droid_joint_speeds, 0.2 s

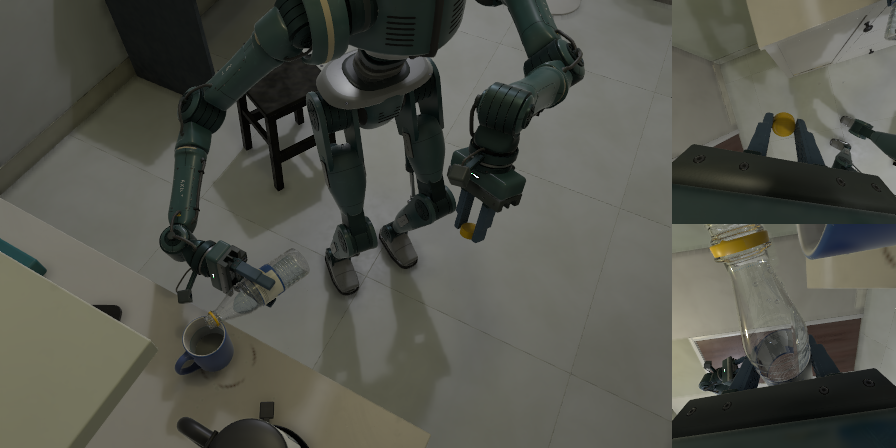R joints -23 45 26 79 -36 61 -17, 407 -480 918, 82 57 -4, 2 -10 -99, 56. L joints 80 -15 -55 60 -128 98 158, 529 -153 1086, 26 -22 -94, -96 -12 -24, 30. Torso joints 424. Camera 840 -540 1787, -49 23 -84, 44 90 -1

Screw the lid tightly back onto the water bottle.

[0.00, 0.00, 0.00, 0.00, 0.00, 0.00, 0.00, 0.54, 0.00, 0.00, 0.00, 0.00, 0.00, 0.00, 0.00, 1.00, 0.000]
